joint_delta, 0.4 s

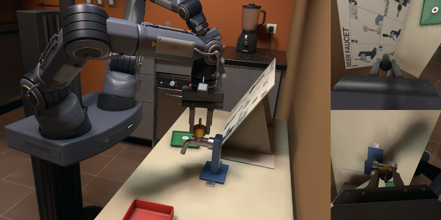R joints 9 52 52 87 -56 80 -57, 494 -58 134, 0 0 -100, -92 -40 0, 34. L joints -61 -14 -50 119 -55 53 138, 417 302 253, 50 15 -85, -82 -23 -52, 30. Torso joints 520. Base. Camera 753 -802 491, -42 83 -36, 89 46 3

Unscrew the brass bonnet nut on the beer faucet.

R532537573502447543001491 L500498502500499502501492 B500500500
